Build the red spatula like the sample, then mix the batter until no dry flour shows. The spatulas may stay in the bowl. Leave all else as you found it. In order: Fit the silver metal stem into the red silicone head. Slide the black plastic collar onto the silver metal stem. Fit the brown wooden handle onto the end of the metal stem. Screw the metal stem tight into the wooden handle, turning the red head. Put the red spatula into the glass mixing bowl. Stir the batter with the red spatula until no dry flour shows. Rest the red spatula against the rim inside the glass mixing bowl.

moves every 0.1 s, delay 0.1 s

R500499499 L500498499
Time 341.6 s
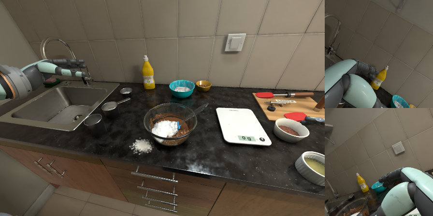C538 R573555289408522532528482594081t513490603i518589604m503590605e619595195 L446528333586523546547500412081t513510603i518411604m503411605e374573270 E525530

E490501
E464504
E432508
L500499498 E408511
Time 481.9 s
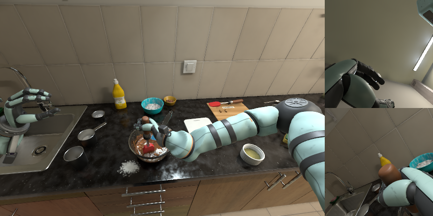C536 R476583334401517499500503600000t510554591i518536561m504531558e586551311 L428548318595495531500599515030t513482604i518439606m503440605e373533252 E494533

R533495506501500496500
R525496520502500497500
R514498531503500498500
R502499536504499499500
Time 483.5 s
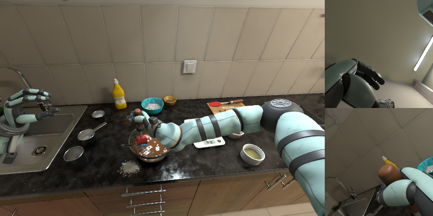C536 R467581341401513500500500600000t510554591i518536561m504531558e578553314 L429548318595495531500599515030t513482604i518439606m503440605e373533252 E494533

R525499471497500497500
R531499480498500496500
R535500490499500495500
R534501505500499496500
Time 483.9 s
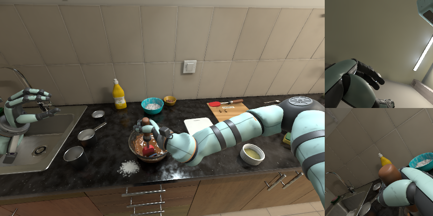C536 R477581330401517500501504600000t510554591i518536561m504532558e587549310 L428548318595495531500599515030t513482604i518439606m503440605e373533252 E494533

R529501519501500496500
R520500527502500497500
R510499530503500498500
R504499524
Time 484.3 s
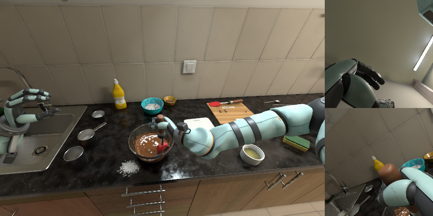C536 R488582337402522500500502600000t510554591i518536561m504531558e597546305 L428548318595495531500599515030t513482604i518439606m503440605e373533252 E494533

R501499515502500499500
R500498506
R501498500
hold
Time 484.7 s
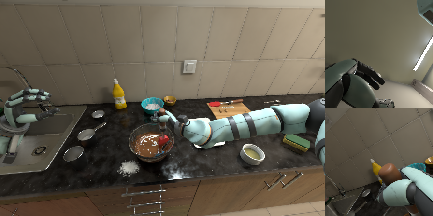C536 R489582344403522500500500600000t510554591i518536561m504531558e597547305 L428548318595495531500599514030t513482604i518439606m503440605e373533252 E494533

hold
hold
hold
hold
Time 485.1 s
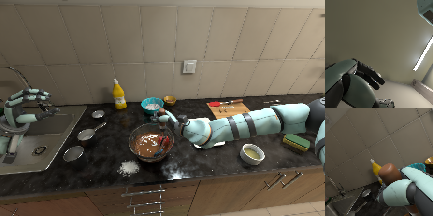C536 R489582344403522500500500600000t510554591i518536561m504531558e597547306 L428548318595495531500599515030t513482604i518439606m503440605e373533252 E494533

hold
hold
hold
hold
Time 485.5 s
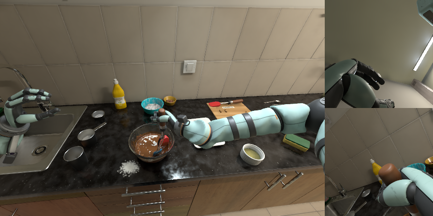C536 R489582344403522500500500600000t510554591i518536561m504531558e597547306 L428548318595495531500599515030t513482604i518439606m503440605e373533252 E494533

hold
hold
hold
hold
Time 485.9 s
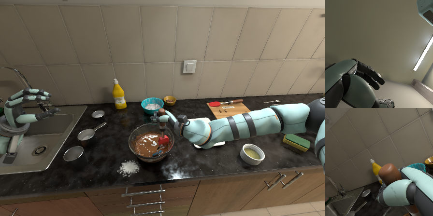C536 R489582344403522500500500600000t510554591i518536561m504531558e597547306 L428548318595495531500599515030t513482604i518439606m503440605e373533252 E494533

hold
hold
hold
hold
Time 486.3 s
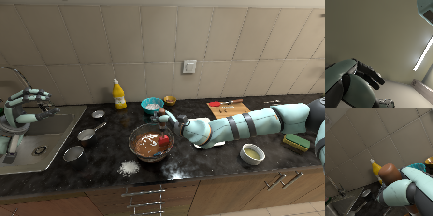C536 R489582344403522500500500600000t510554591i518536561m504531558e597547306 L428548318595495531500599515030t513482604i518439606m503440605e373533252 E494533

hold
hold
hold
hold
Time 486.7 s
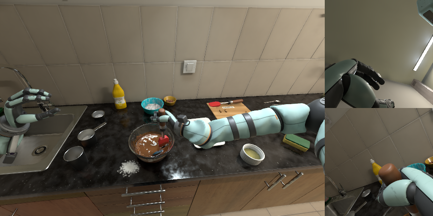C536 R489582344403522500500500600000t510554591i518536561m504531558e597547306 L428548318595495531500599515030t513482604i518439606m503440605e373533252 E494533

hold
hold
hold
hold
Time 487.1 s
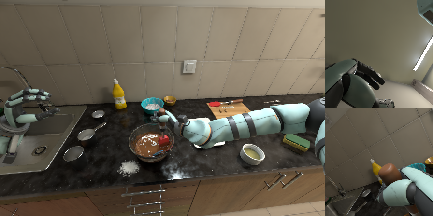C536 R489582344403522500500500600000t510554591i518536561m504531558e597547306 L428548318595495531500599515030t513482604i518439606m503440605e373533252 E494533

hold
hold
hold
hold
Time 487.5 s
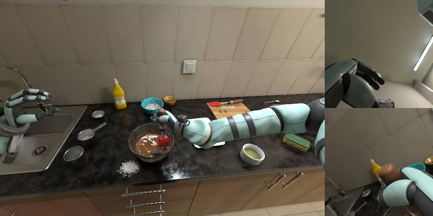C536 R489582344403522500500500600000t510554591i518536561m504531558e597547306 L428548318595495531500599515030t513482604i518439606m503440605e373533252 E494533

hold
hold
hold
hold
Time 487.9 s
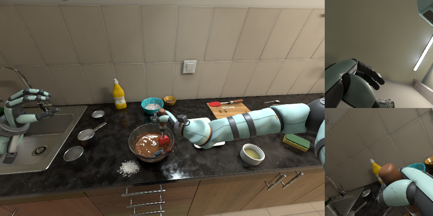C536 R489582344403522500500500600000t510554591i518536561m504531558e597547306 L428548318595495531500599515030t513482604i518439606m503440605e373533252 E494533

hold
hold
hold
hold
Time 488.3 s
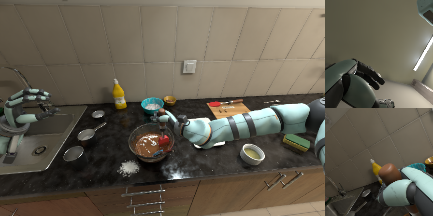C536 R489582344403522500500500600000t510554591i518536561m504531558e597547306 L428548318595495531500599515030t513482604i518439606m503440605e373533252 E494533

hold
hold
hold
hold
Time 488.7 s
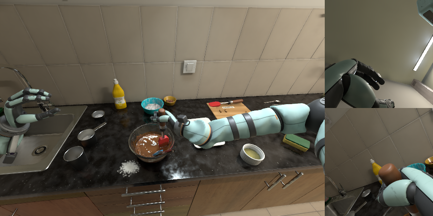C536 R489582344403522500500500600000t510554591i518536561m504531558e597547306 L428548318595495531500599515030t513482604i518439606m503440605e373533252 E494533

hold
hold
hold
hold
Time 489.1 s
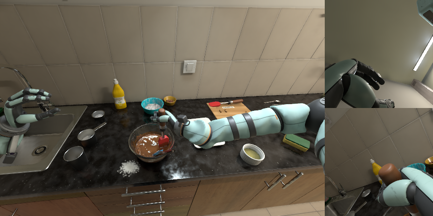C536 R489582344403522500500500600000t510554591i518536561m504531558e597547306 L428548318595495531500599515030t513482604i518439606m503440605e373533252 E494533

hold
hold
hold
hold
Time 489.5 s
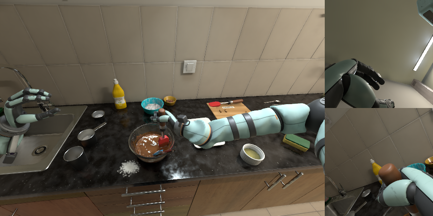C536 R489582344403522500500500600000t510554591i518536561m504531558e597547306 L428548318595495531500599515030t513482604i518439606m503440605e373533252 E494533

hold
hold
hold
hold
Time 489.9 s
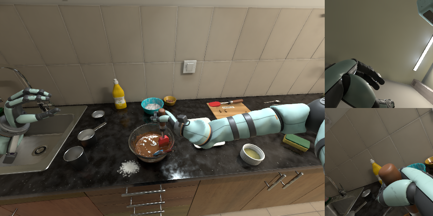C536 R489582344403522500500500600000t510554591i518536561m504531558e597547306 L428548318595495531500599515030t513482604i518439606m503440605e373533252 E494533

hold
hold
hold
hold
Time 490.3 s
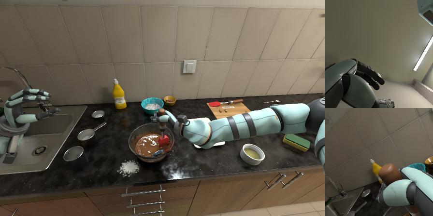C536 R489582344403522500500500600000t510554591i518536561m504531558e597547306 L428548318595495531500599515030t513482604i518439606m503440605e373533252 E494533

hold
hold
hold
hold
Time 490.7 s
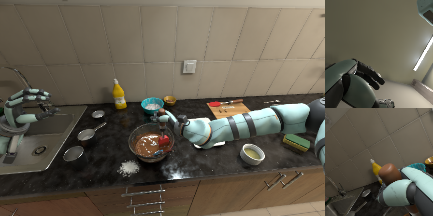C536 R489582344403522500500500600000t510554591i518536561m504531558e597547306 L428548318595495531500599515030t513482604i518439606m503440605e373533252 E494533

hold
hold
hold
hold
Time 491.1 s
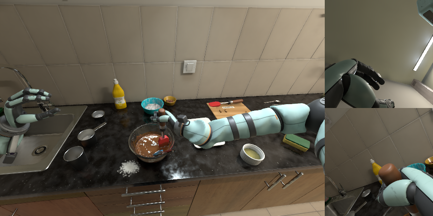C536 R489582344403522500500500600000t510554591i518536561m504531558e597547306 L428548318595495531500599515030t513482604i518439606m503440605e373533252 E494533

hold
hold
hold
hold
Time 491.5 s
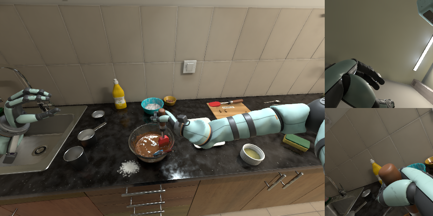C536 R489582344403522500500500600000t510554591i518536561m504531558e597547306 L428548318595495531500599515030t513482604i518439606m503440605e373533252 E494533

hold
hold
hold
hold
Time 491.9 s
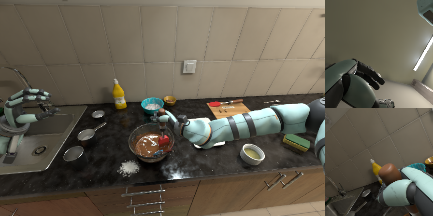C536 R489582344403522500500500600000t510554591i518536561m504531558e597547306 L428548318595495531500599515030t513482604i518439606m503440605e373533252 E494533

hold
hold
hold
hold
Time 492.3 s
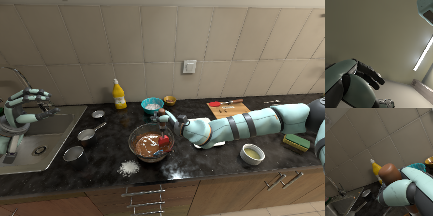C536 R489582344403522500500500600000t510554591i518536561m504531558e597547306 L428548318595495531500599515030t513482604i518439606m503440605e373533252 E494533

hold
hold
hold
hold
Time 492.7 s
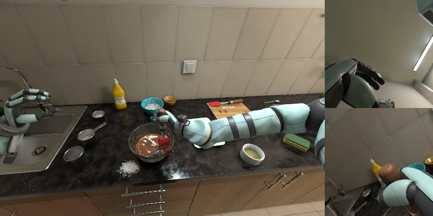C536 R489582344403522500500500600000t510554591i518536561m504531558e597547306 L428548318595495531500599515030t513482604i518439606m503440605e373533252 E494533

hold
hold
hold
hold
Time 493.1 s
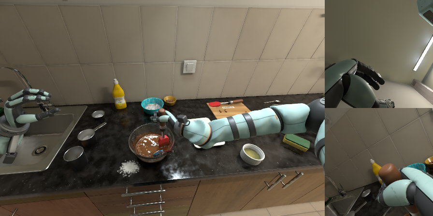C536 R489582344403522500500500600000t510554591i518536561m504531558e597547306 L428548318595495531500599515030t513482604i518439606m503440605e373533252 E494533

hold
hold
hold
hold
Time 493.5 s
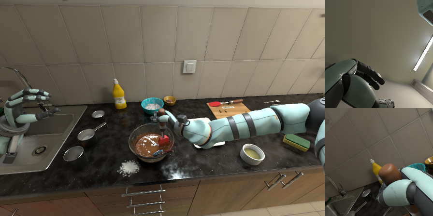C536 R489582344403522500500500600000t510554591i518536561m504531558e597547306 L428548318595495531500599515030t513482604i518439606m503440605e373533252 E494533

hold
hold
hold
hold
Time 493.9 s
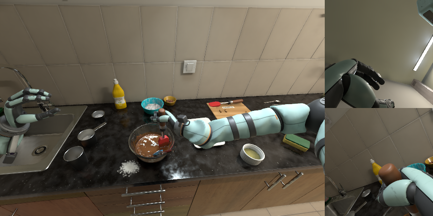C536 R489582344403522500500500600000t510554591i518536561m504531558e597547306 L428548318595495531500599515030t513482604i518439606m503440605e373533252 E494533

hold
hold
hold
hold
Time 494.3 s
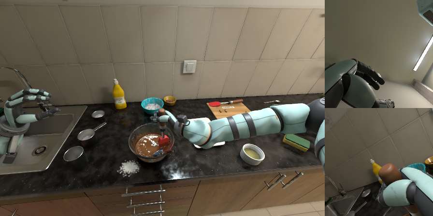C536 R489582344403522500500500600000t510554591i518536561m504531558e597547306 L428548318595495531500599515030t513482604i518439606m503440605e373533252 E494533

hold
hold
R500498505502500499500
R498498511503500500500
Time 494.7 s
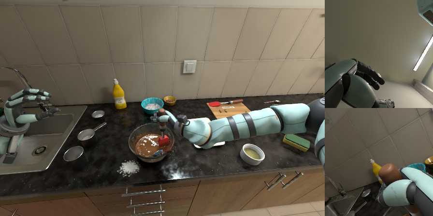C536 R489582344403522500500500600000t510554591i518536561m504531558e597547306 L428548318595495531500599515030t513482604i518439606m503440605e373533252 E494533

R492498518503500502500
R485498525503499502500
R477499524503499502500
R471498517502500503500
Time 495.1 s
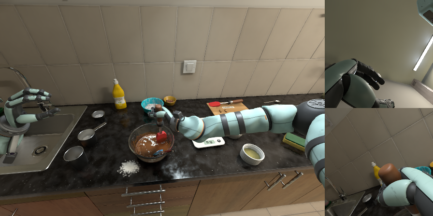C536 R485582352402520500499496600000t510554591i518536561m504531558e592550308 L428548318595495531500599515030t513482604i518439606m503440605e373533252 E494533

R468497505501500504500
R468496491500500504500e475515508
R474496477499500504500e482510505
R484496468498500503500
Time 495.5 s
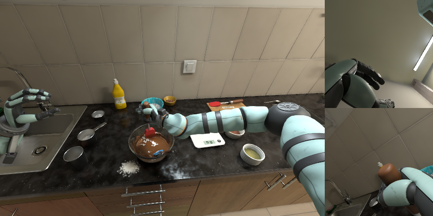C536 R471582355401515499499495600000t510554591i518536561m504531558e581556312 L428548318595495531500599514030t513482604i518439606m503440605e373533251 E494533

R495496463497500501500
R504497462496500500500
R513498464496500499500
R520499468497500498500
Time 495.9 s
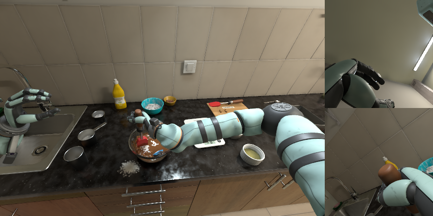C536 R467581341401512499499500600000t510554591i518536561m504531558e580556313 L429548318595495531500599515030t513482604i518439606m503440605e373533252 E494533

R526502479498500497500
R529506494499500496500
R522506513501500497500
R511504528503499498500
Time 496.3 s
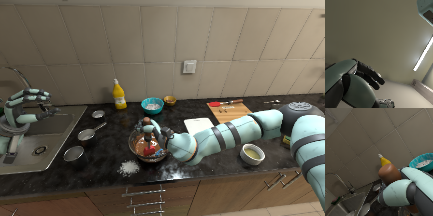C536 R477583332401516500500503600000t510554591i518536561m504531558e589553310 L428548318595495531500599515030t513482604i518439606m503440605e373533252 E494533

R498502535504499499500
R488499534504500501500
R480496527503500503500
R475494518503500503500
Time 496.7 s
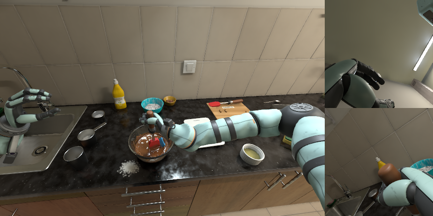C536 R477584346401517499499498600000t510554591i518536561m504531558e587555311 L428548319595495531500599514030t513482604i518439606m503440605e373533252 E494533

R476491499501500503500
R482489480499500503500
R494492468497501501500
R506495463496501499500
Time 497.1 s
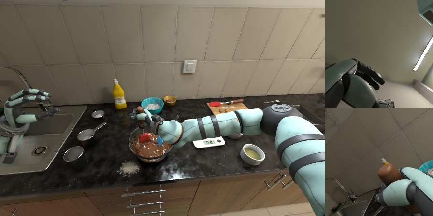C536 R467582347401512499498498600000t510554591i518536561m504531558e579557313 L428548318595495531500599514030t513482604i518439606m503440605e373533251 E494533

R516497465497500498500
R522498469497500498500
R529499476498500497500
R534500485499500496500
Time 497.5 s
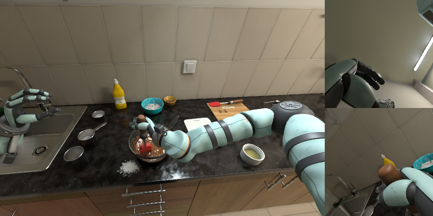C536 R472581332401514500500503600000t510554591i518536561m504531558e584554312 L429548318595495531500599515030t513482604i518439606m503440605e373533252 E494533

R534500500500499495500
R532500513501499495500
R524500525503500497500
R513500533504500498500
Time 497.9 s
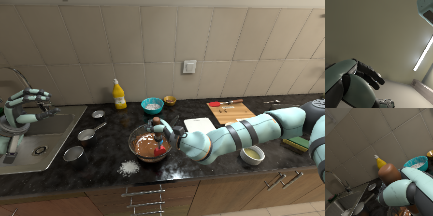C536 R486582332402520499500503600000t510554591i518536561m504531558e596548306 L428548318595495531500599515030t513482604i518439606m503440605e373533252 E494533

R503500536504500499500
R494500535504500500500
R486499532504500501500
R479498529503500502500
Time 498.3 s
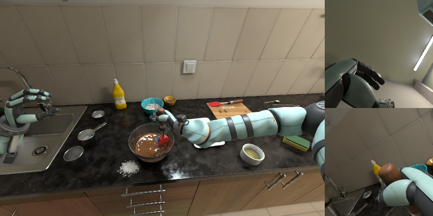C536 R488583347402521500499497600000t510554591i518536561m504531558e596550306 L428548319595495531500599514030t513482604i518439606m503440605e373533252 E494533

R472498521503500503500
R468497510502500504500
R467496495500500504500
R470495482499500504500
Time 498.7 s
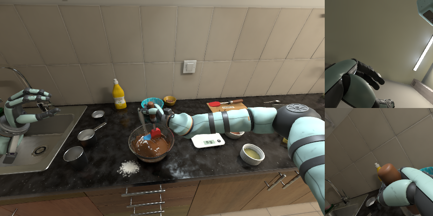C536 R476582357401517500499494600000t510554591i518536561m504531558e585556311 L428548318595495531500599514030t513482604i518439606m503440605e373533252 E494533

R480496471498500503500e487508503
R491497464497500502500e495504501
R502497462496501501500e503499499
R510497463496500500500
